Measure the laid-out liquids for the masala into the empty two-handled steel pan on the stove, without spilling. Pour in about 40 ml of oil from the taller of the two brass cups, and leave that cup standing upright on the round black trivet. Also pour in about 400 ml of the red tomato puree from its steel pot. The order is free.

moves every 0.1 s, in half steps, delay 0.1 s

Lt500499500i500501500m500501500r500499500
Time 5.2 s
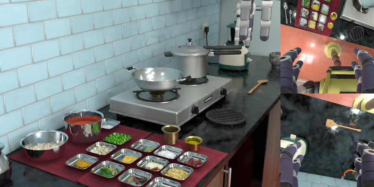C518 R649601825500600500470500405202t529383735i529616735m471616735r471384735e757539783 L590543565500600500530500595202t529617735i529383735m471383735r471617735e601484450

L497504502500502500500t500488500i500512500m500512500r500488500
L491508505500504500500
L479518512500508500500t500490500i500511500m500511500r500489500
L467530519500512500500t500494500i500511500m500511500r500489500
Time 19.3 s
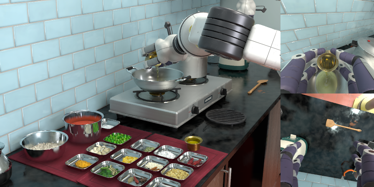C518 R649601825500600500469500405202t529383735i529616735m471616735r471384735e757539783 L511596685454542578586500551018t530524734i529480733m471479734r471526734e553538504

hold
hold
L500500500501500502500
hold
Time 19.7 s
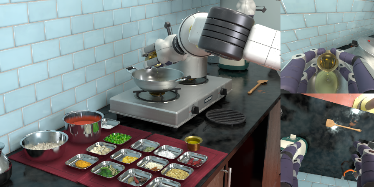C518 R649601825500600500469500405202t529383735i529616735m471616735r471384735e757539783 L511596685454542578586500551018t530524734i529480733m471479734r471526734e553538504

hold
hold
hold
hold
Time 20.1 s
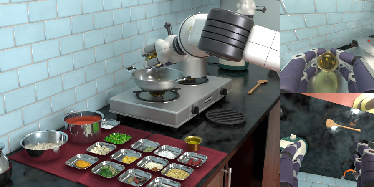C518 R649601825500600500469500405202t529383735i529616735m471616735r471384735e757539783 L511596685454542578586500551018t530524734i529480733m471479734r471526734e553539504

L500500500495500496500
L498498501490500494500
L498494504482500489500e526438529
L498496505476500486500e528438542
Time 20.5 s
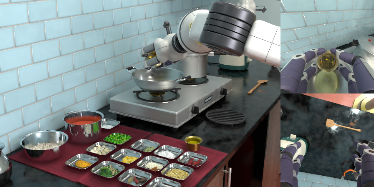C518 R649601825500600500469500405202t529383735i529616735m471616735r471384735e757539783 L510596685455546576586500551018t530524734i529480733m471479734r471526734e554535505

L498494505470500483500e523458549
L500494504467498482500e514486554
L506494499466498480500
L515494494466500480500
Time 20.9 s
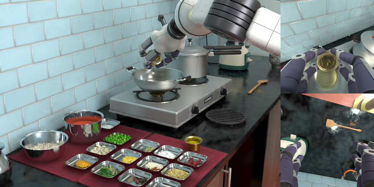C518 R649601825500600500469500405202t529383735i529616735m471616735r471384735e757539783 L510596686461564566586500550018t530524734i529480733m471479734r471526734e558527514

L538482478469500481500
L564476459470498483500
L583476448473498485500
L590482451478498490500
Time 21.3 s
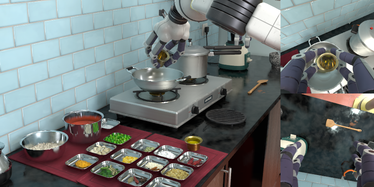C518 R649601825500600500470500405202t529383735i529616735m471616735r471384735e757539783 L521593679473583548587500550018t530524734i529480733m471479734r471526734e562524522

L596490459479494487500e526456509
L602494465478490485500e531454522
L606496472478488485500
L605502475480488486500
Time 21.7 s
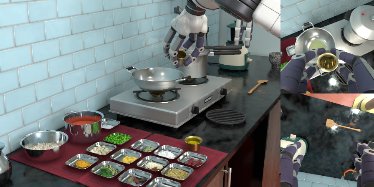C518 R649601825500600500469500405202t529383735i529616735m471616735r471384735e757539783 L542591670478591535584499554018t530524734i529480733m471479734r471526734e567514522

L602504477480488486500
L606504476480488486500e529472532
L604506477481488488500e530472533
L604510477481488488500e526478534
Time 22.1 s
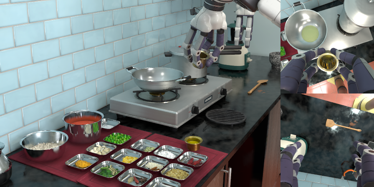C518 R649601825500600500470500405202t529383735i529616735m471616735r471384735e757539783 L564592665484596522579499561018t530524734i529480733m471479734r471526734e572508527

L601524479480488486500e521492541
L592540484479486484500e517502550
L577566491482486485500e508516551
L560586496486486487500e500528548
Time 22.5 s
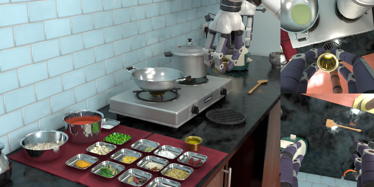C518 R649601825500600500469500405202t529383735i529616735m471616735r471384735e757539783 L583597661490599511574500567018t530524734i529480733m471479734r471526734e578504535

L536602503490486490500e492540546
L517606509491486492500e489548545
L506608510492488493500e486554545
L503606510492488493500e485558543
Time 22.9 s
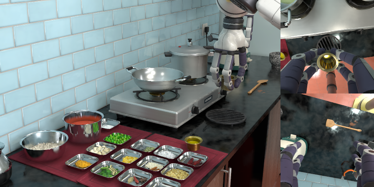C518 R649601825500600500469500405202t529383735i529616735m471616735r471384735e757539783 L592619661497600500566502575018t530524734i529480733m471479734r471526734e577511545

L499598507495492496500e487548533
L499584507e489538520
L499566503503500501500e490528510
L498552501e491520505
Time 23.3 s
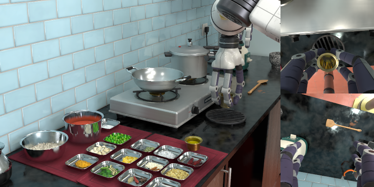C518 R649601825500600500469500405202t529383735i529616735m471616735r471384735e757539783 L592637662501600496562503578018t530524734i529480733m471479734r471526734e575522553

L498536501
L498522501
L497508499
L499502498
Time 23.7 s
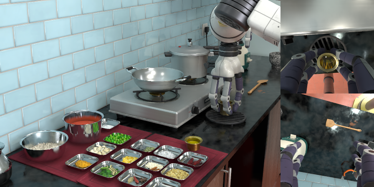C518 R649601825500600500469500405202t529383735i529616735m471616735r471384735e757539783 L592646663500600497562502578018t530524734i529480733m471479734r471526734e573526554

hold
hold
hold
L500502500
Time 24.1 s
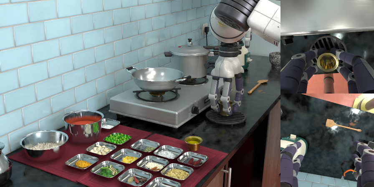C518 R649601825500600500469500405202t529383735i529616735m471616735r471384735e757539783 L592646662500600497562502578018t530524734i529480733m471479734r471526734e573526554

L500506500
L500510500
L501510502
L501510502
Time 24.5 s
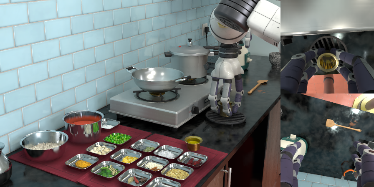C518 R649601825500600500469500405202t529383735i529616735m471616735r471384735e757539783 L592648662500600497562502578018t530524734i529480733m471479734r471526734e573526554

L500510500
L500500500
hold
L500500500
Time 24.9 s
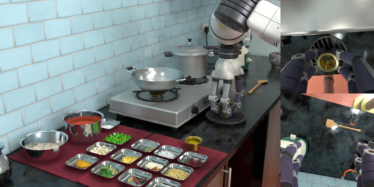C518 R649601825500600500469500405202t529383735i529616735m471616735r471384735e757539783 L592648663500600497562502578018t530524734i529481733m471479734r471526734e573527555

hold
hold
hold
Lt500494498i500509497m500510497r500490497
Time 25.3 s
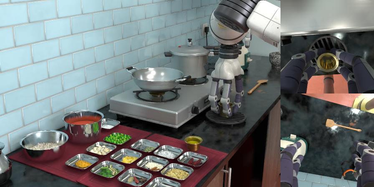C518 R649601825500600500469500405202t529383735i529616735m471616735r471384735e757539783 L592648663500600497562502578018t530524734i529481733m471479734r471526734e573527555

Lt500499499i500502499m500502499r500498499
L499500498t500502500i500499500m500499500r500501500
Lt500504500i500496500m500496500r500503500
Lt500506500i500491500m500491500r500506500
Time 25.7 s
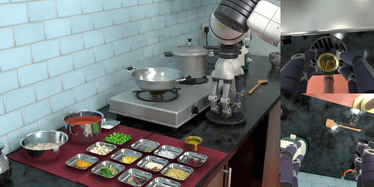C518 R649601825500600500469500405202t529383735i529616735m471616735r471384735e757539783 L592648663500600497562502578020t530525734i529480734m471478734r471528734e573527555

Lt499519500i500475500m500476500r500521500
Lt499531500i500464500m500467500r500534500
Lt499533501i500462501m500463500r500537500
Lt500535500i500463500m500464500r500536500
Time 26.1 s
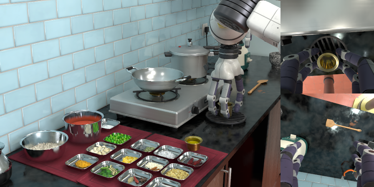C518 R649601825500600500469500405202t529383735i529616735m471616735r471384735e757539783 L592648662500600497562502578077t529552734i529450734m471450734r471554734e573527554

Lt500536500i500464500m500464500r500535500
Lt500537500i500463500m500466500r500531500
Lt500524500i500473500m500473500r500524500
Lt500512500
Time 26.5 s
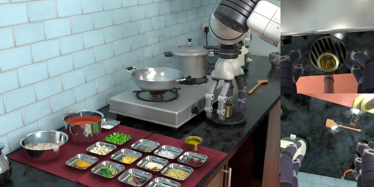C518 R649601825500600500469500405202t529383735i529616735m471616735r471384735e757539783 L592648662500600497562502578170t529599735i529403735m471405735r471597735e573527554

Lt500504500
hold
hold
hold
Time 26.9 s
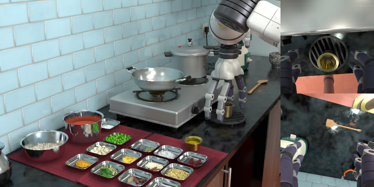C518 R649601825500600500469500405202t529383735i529616735m471616735r471384735e757539783 L592648662500600497562502578186t529606735i529395735m471395735r471606735e573527554

hold
L500498500
L500492500
L500482500
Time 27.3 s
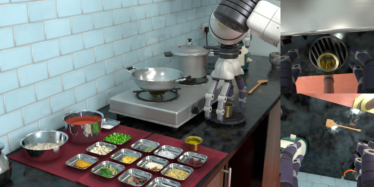C518 R649601825500600500469500405202t529383735i529616735m471616735r471384735e757539783 L592648662500600497562502578186t529606735i529395735m471395735r471606735e573527554

L500468500
L500452500
L496434498
L492420493
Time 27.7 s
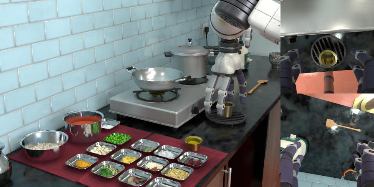C518 R649601825500600500469500405202t529383735i529616735m471616735r471384735e757539783 L592640662500600498562502578186t529606735i529395735m471395735r471606735e573524553

L479410484500496500500e507458468
L470402476501494502500e508452457
L462400466501492502500e504452447
L455404461503490501500e501458442
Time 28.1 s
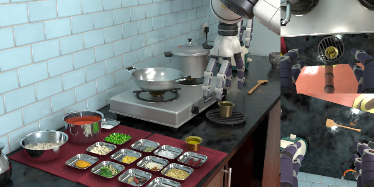C518 R649601825500600500470500405202t529383735i529616735m471616735r471384735e757539783 L587621659499600499560502580186t529606735i529395735m471395735r471606735e575515546

L444406458503490501500e499462438
L436418456501490502500e498472444
L422432457501490502500e494480448
L412446458500488504500e494484453
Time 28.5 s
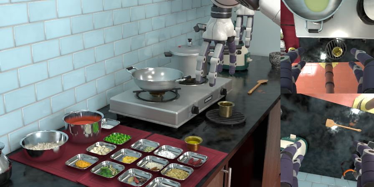C518 R649601825500600500469500405202t529383735i529616735m471616735r471384735e757539783 L575602650497600502554500584186t529606735i529395735m471395735r471606735e575507532

L403460459501482511500e499482457
L399474461503478514500e502482460
L396486463502480515500
L392494464502482515500
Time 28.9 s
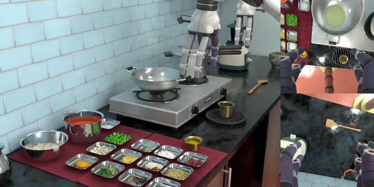C518 R649601825500600500470500405202t529383735i529616735m471616735r471384735e757539783 L558595642492600504545500589186t529606735i529395735m471395735r471606735e573504522

L392498467502482515500
L391498465503482514500
L390498464503482514500e496498477
L391500465504482516500e498498480
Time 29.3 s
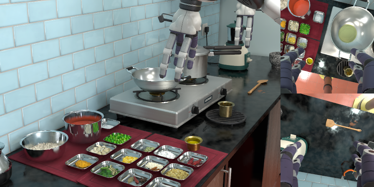C518 R649601825500600500469500405202t529383735i529616735m471616735r471384735e757539783 L532593634482598504531501595186t529606735i529395735m471395735r471606735e572505516

L393498466503484517500e497502486
L391500465503482517500e495504487
L389500466504482516500e494506490
L392504467504482516500e494508494
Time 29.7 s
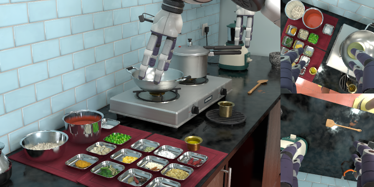C518 R649601825500600500469500405202t529383735i529616735m471616735r471384735e757539783 L509593627473596504519502598186t529606735i529395735m471395735r471606735e570506513

L393510469504480519500
L392518472504480519500
L394526475502484515500
L392534476501488513500
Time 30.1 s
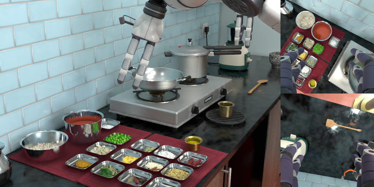C518 R649601825500600500469500405202t529383735i529616735m471616735r471384735e757539783 L486595620464593502505500600186t529606735i529395735m471395735r471606735e568509513

L394546480500490512500
L398554482500488512500
L403558486500488512500e482544533
L412558490501490513500e485540534
